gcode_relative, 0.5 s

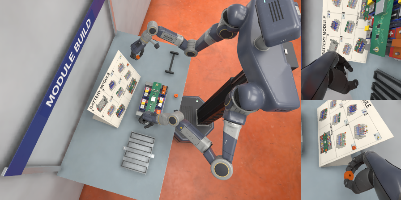R 560 -224 145, 1 0 -100, 83 55 0, 19, tips 16 29 124, 24 62 125, 7 64 125, -10 42 56, -22 42 51. L 501 257 182, 43 42 -80, -70 71 0, 13, tips 16 -27 125, 15 -66 125, 6 -43 74, -10 -40 66, -21 -39 60. Base. Camera 510 481 1244, -4 -33 -94, -100 -3 5

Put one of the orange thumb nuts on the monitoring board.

T1 G91 G1 X-73.4 Y99.0 Z18.3 A-0.1 B-0.2 C27.1 S4.0
T2 G91 G1 X0.0 Y0.0 Z0.0 A0.0 B0.0 C0.0 S13.2
